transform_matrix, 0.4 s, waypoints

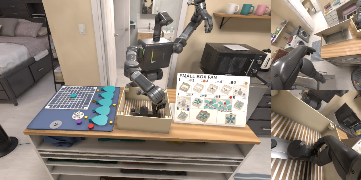R 553 -276 38, 0 0 -100, -68 73 0, 30, tips 15 24 125, 24 69 125, 6 69 125, -10 40 66, -22 39 59. L 262 239 442, 0 0 -100, -100 0 0, 96, tips 15 12 123, 21 -106 124, 4 -106 125, -13 -107 122, -28 -104 102. Base. Camera 1128 -680 640, -76 35 -55, 40 92 3
right matrix: -0.735 -0.678 -0.001 0.553 -0.678 0.735 0.001 -0.276 0.000 0.001 -1.000 0.038; gripper: 0.030; thumb: 0.015 0.024 0.125; index: 0.024 0.069 0.125; middle: 0.006 0.069 0.125; ring: -0.010 0.040 0.066; little: -0.022 0.039 0.059
left matrix: -0.001 -1.000 -0.001 0.262 -1.000 0.001 0.000 0.239 0.000 0.001 -1.000 0.442; gripper: 0.096; thumb: 0.015 0.012 0.123; index: 0.021 -0.106 0.124; middle: 0.004 -0.106 0.125; ring: -0.013 -0.107 0.122; little: -0.028 -0.104 0.102
base: 0.000 0.000 0.000

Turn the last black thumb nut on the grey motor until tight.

right matrix: -0.735 -0.678 -0.001 0.551 -0.678 0.735 0.000 -0.275 0.001 0.001 -1.000 0.038; gripper: 0.019; thumb: 0.015 0.030 0.125; index: 0.024 0.065 0.125; middle: 0.006 0.063 0.125; little: -0.021 0.038 0.059
left matrix: -0.001 -1.000 -0.001 0.262 -1.000 0.001 0.001 0.239 -0.001 0.001 -1.000 0.442
